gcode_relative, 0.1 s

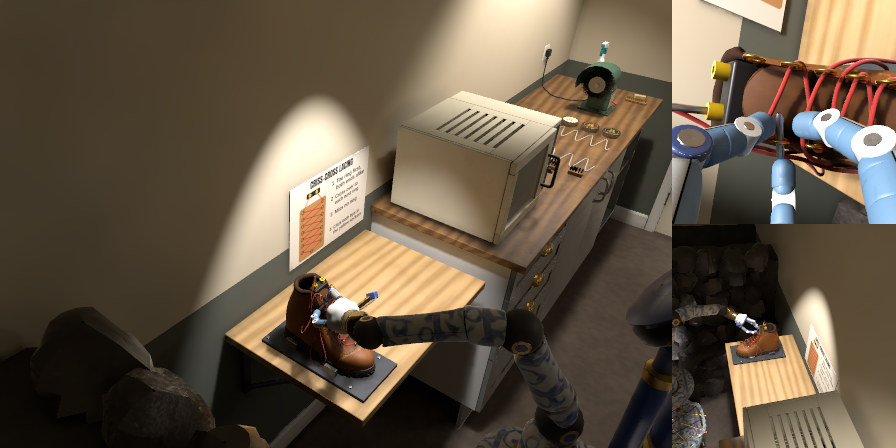R 680 52 1000, 72 -55 -42, -27 34 -90, 25, tips 0 -16 147, 14 8 147, -26 15 147. Base. Camera 128 1117 2038, 38 -75 -54, -88 -48 5

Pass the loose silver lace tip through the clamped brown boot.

G91 G1 X-0.2 Y-0.4 Z0.2 A0.7 B0.0 C1.0 S24.9
